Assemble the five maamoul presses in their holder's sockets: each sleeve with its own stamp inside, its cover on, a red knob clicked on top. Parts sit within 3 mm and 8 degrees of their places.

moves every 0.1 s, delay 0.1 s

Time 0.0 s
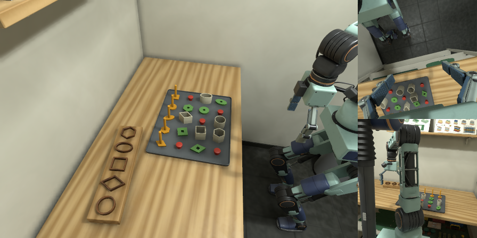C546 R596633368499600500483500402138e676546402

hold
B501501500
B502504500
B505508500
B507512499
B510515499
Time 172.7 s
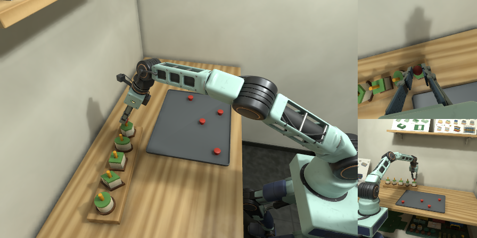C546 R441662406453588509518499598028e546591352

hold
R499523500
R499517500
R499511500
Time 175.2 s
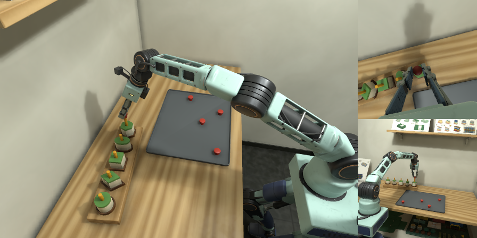C546 R441655407456589508518500598028e546591354

hold
hold
R500505499e501499501
R500509498e501498500
R500511498
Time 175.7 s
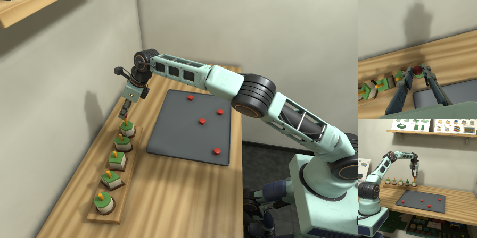C546 R441655407456589508518500598028e546591354

R499511498
R500512499
R500510500
R500507500
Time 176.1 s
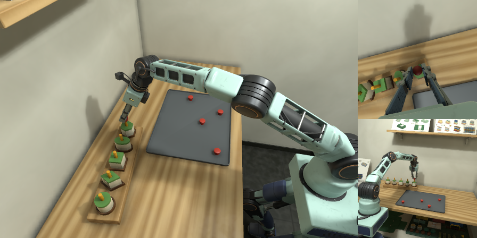C546 R441660407455589508518500598028e546591353

R500504500
hold
hold
R500504500499501499516
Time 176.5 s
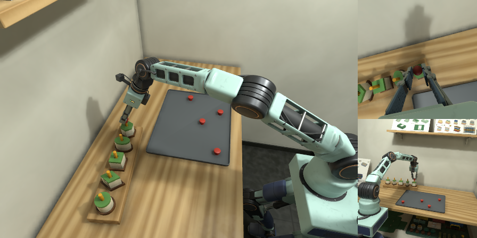C546 R441661406455589509518500598028e546591353

hold
R500502501500500500500
hold
hold
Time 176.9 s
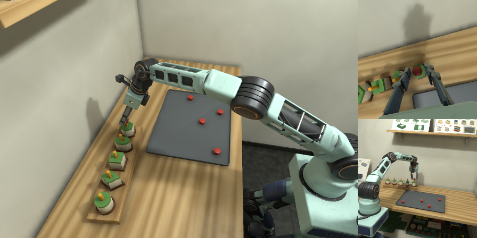C546 R441663406456589508518500598045e546592353

R499500500
hold
hold
hold
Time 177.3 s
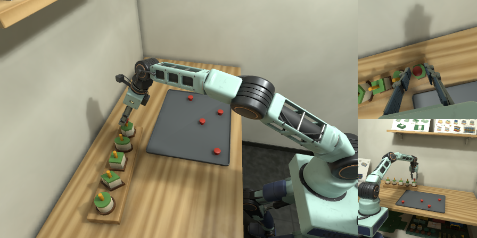C546 R441662406456589508518500598045e546592353

R509497498
R520494496
R534490492
R546492489500499500507
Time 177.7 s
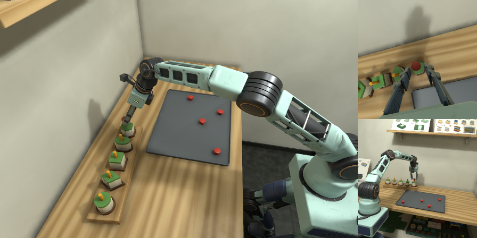C546 R447661406455589508518500598045e548587351

R553495487500497499500
R553500487499494499500
R552505486499490499500
R552508487500487499500
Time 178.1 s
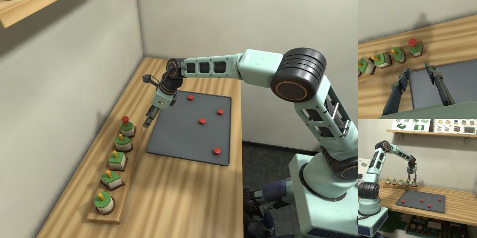C546 R469660401454589505512500599052e562569345

R553510487500485499500
R552512487499484499500
R551513487499483499500
R552514487499482499500
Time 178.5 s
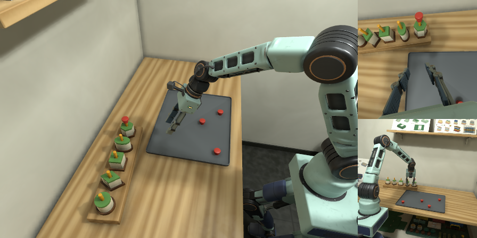C546 R492664397454589496490499599052e577558347

R551514487499482499500
R551515487499482499500
R550515487499483499500
R550514488499484499500
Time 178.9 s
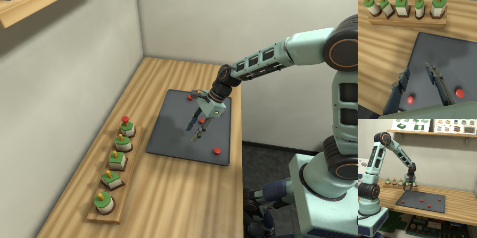C546 R514670392457589484464499593052e588553351

R550514488499485499500
R547513489499487499500
R537511491500491499500
R526508494500494499500
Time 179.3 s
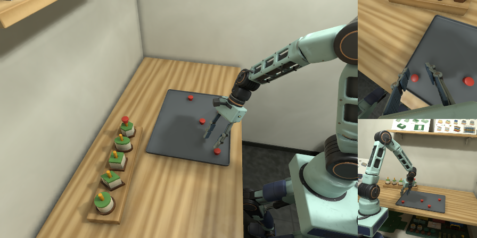C546 R535676388461589476446500584052e595551354

R515505497
R508503498499498499500
hold
hold
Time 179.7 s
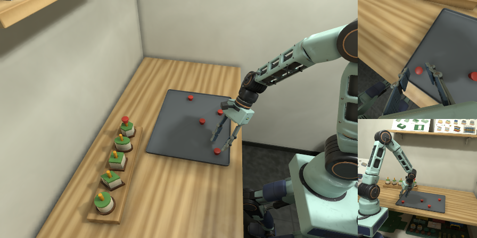C546 R541678387463589474442500582052e597550354

hold
hold
hold
R500509500501500500492
R500518500
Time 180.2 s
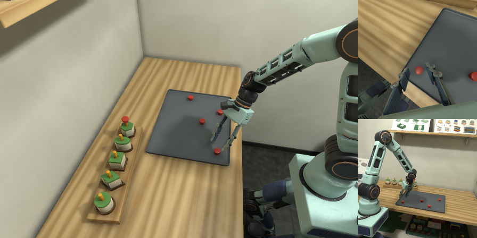C546 R541678387463589473442500582052e597550355

R499523500
R499522500
R500515499
R500507499
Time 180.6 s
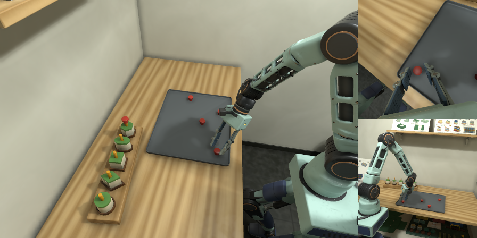C546 R541687387463589474442500581044e590554359

hold
hold
R500500500500500500460
R500500500500500500460
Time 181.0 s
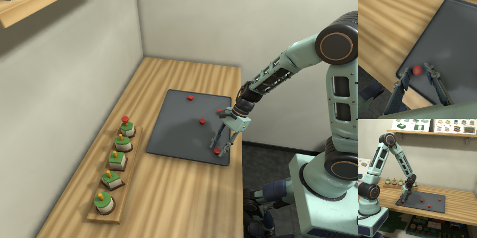C546 R541689386463589474442500582044e589554360

R500500500500500500460
R500500500500500500468
hold
hold
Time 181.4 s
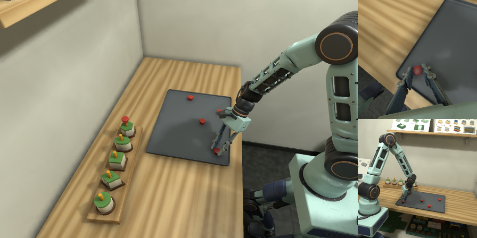C546 R541689386463589474442500582028e589554360

hold
hold
R494494501
R485488501
R472482501500501500500
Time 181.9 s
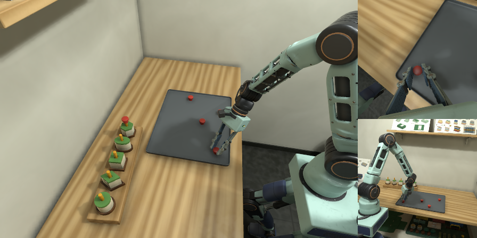C546 R539687387463589474442500582028e590554359

R460479502500502500500
R454479502500504500500
R452481502500505500500
R452482503500506501500
